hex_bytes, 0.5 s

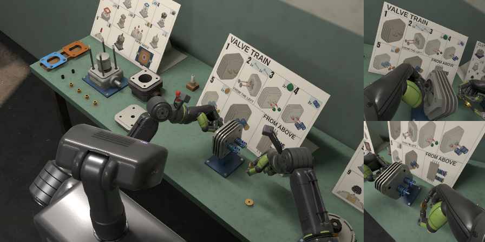R 206 1035 823, -65 75 8, 48 32 82, 10, tips 17 29 107, 18 64 108, 7 44 68, -10 42 60, -22 40 55. L 131 1011 954, 70 56 -44, -52 -1 -85, 0, tips 21 -44 80, 17 -50 125, 6 -44 74, -10 -40 66, -22 -39 60. Base. Camera 1127, 0 71 70, 100 0 0

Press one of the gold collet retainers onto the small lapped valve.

8EC8F37B88ADB5EAD3EBC800800800800800800800800800800800800800800800800800800800800800FFF800800800800800800800800800800800800800800800800800800
